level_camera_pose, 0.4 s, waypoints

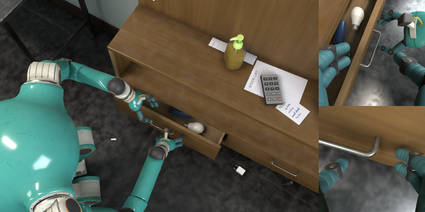R 17 1532 499, 27 77 57, 96 -19 -21, 70, tips 0 -44 145, 12 42 147, -12 43 147. L -73 1375 566, 57 80 -17, -21 -6 -98, 65, tips 0 41 145, 12 -40 147, -12 -41 146. Camera 1737, -3 92 40, 100 3 0
R504883375527577557596481479070t500500500i500500500m500500500 L482844392557580483479494402065t500500500i500500500m500500500

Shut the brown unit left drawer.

R512883388527577557596481480071i500504500 L482844391557580483479494402065i500499500
